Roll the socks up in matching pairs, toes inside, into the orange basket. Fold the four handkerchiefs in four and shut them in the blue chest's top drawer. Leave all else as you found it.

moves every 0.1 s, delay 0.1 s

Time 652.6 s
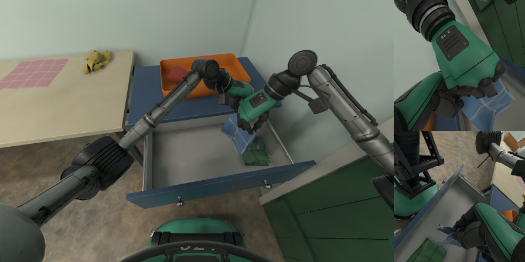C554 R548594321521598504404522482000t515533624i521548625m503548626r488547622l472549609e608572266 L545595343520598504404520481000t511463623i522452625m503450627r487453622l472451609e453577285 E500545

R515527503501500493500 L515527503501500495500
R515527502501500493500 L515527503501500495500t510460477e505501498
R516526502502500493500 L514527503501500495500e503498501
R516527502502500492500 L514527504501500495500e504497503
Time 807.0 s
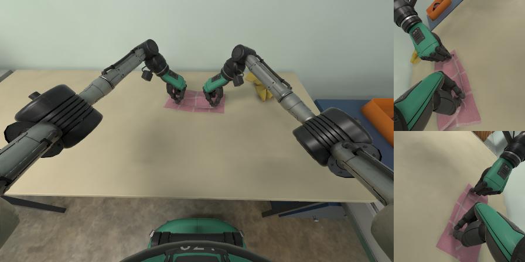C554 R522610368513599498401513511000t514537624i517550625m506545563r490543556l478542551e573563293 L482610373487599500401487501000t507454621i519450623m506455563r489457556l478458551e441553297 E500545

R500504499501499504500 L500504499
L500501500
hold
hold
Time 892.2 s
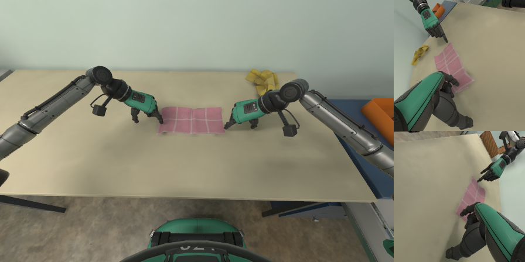C554 R544609335509597524400509502059t515497624i515597625m507543574r490540566l479539560e614570260 L458610344491599510400492496056t515503624i516407626m506456574r490460566l478460559e399564269 E500545

R486499513495500501500 L510500506i500490498
R486500514496500501500 L510500506498501499500
R486500513496500501500i500501500 L510499506
R486499513496500501500 L511499505499501500500
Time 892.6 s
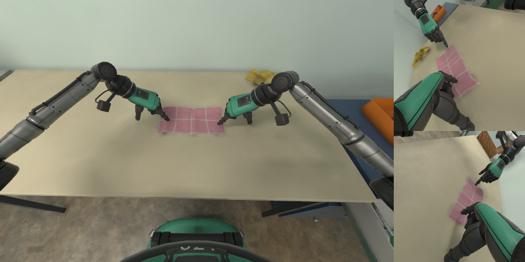C554 R539608340508598518400507502071t515488623i515604624m507543574r490540566l479539560e607572267 L462609346493599508400493497071t515512623i515394624m506456574r490460566l478460559e402565272 E500545

R486499513496500501500 L510500505499501500500
R486499513496500501500 L510500506499501499500
R486499513496500501500 L510500506499501499500
R486499513496501501500 L511500505
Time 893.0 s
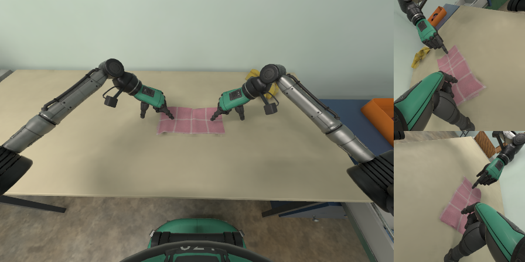C554 R533608345506599512400506501071t515488623i515605624m507543574r490540566l479539560e600572274 L466609349494600507400494499072t515512623i515394624m506456574r490460566l478460559e406566276 E500545

R486499513496500501500 L511499506499501500500
R487499512496500501500 L510499505499501499500
R492499508 L506499503
hold
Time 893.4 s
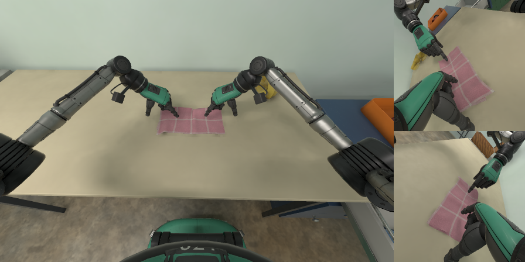C554 R528607350505600506400505501071t515488623i515605624m507543574r490540566l479539560e592571281 L470608351494600505400494500072t515512623i515394624m506456574r490460566l478460559e411566279 E500545

hold
hold
L500500500
hold
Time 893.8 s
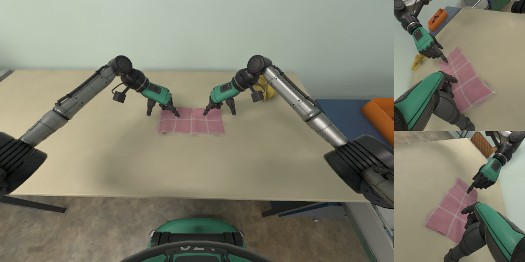C554 R526607351505600505400505501071t515488623i515605624m507543574r490540566l479539560e591571282 L471609351495600505400495500072t515512623i515394624m506456574r490460566l478460559e411566279 E500545

hold
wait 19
R498503499 L500503500
R497507499 L501506500
R496509499 L501507500
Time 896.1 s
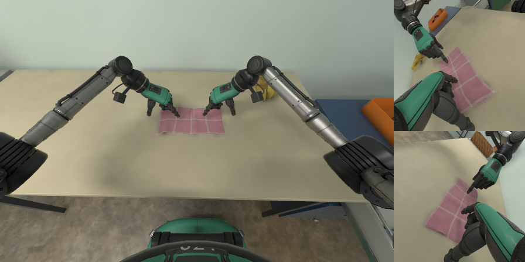C554 R526608351505600505400505501071t515488623i515605624m507543574r490540566l479539560e591571281 L471609352495600505400495500072t515512623i515394624m506456574r490460566l478460559e411566279 E500545

R496509499 L501507500
R496509499 L501507500
R497509499 L501506500
R498505499 L501503500
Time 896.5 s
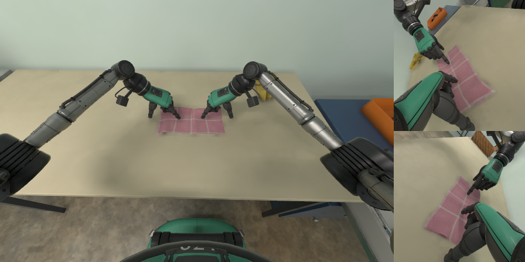C554 R524612351505600505400505501071t515488623i515605624m507543574r490540566l479539560e589572281 L471612352495600505400495501072t515512623i515394624m506456574r490460566l478460559e412567279 E500545

R499502499 L500501500
hold
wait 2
R500500500 L500501500
R500501500
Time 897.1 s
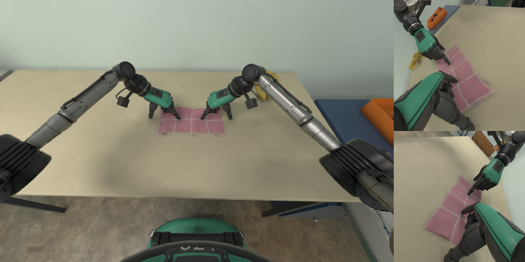C554 R524613351505600505400505501071t515488623i515605624m507543574r490540566l479539560e589573281 L471613352495600505400495500072t515512623i515394624m506456574r490460566l478460559e412567279 E500545

R500503500 L500502500
R500503500 L500502500
R500504500
L500502500
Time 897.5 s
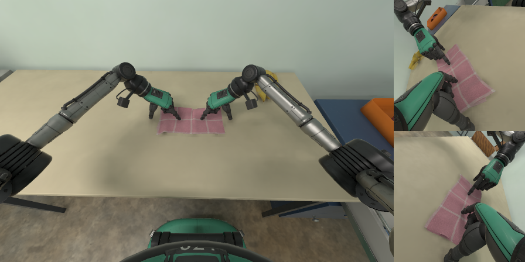C554 R524614351504600505400504501072t515488623i515605624m507543574r490540566l479539560e589573281 L471614352495600505400495500072t515512623i515394624m506456574r490460566l478460559e412568279 E500545

Ri501500500
L500502500
Ri501501500
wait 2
Ri501499500
R499503500 L501502500
